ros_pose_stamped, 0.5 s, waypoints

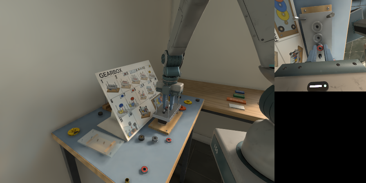R 342 -240 936, 0 0 -100, -94 34 0, 21. Base. Camera 345 320 1231, 24 -90 -37, -97 -25 -1
pose: {position: {x: 0.3415, y: -0.2399, z: 0.9363}, orientation: {x: -0.574, y: 0.819, z: 0.002, w: 0.001}}
gripper: {position: 0.0207}
base: {forward: 0.0000, left: 0.0000, turn_left: 0.000}

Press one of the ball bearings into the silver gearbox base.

pose: {position: {x: 0.3460, y: -0.2363, z: 0.9379}, orientation: {x: -0.574, y: 0.819, z: 0.014, w: 0.021}}
gripper: {position: 0.0000}
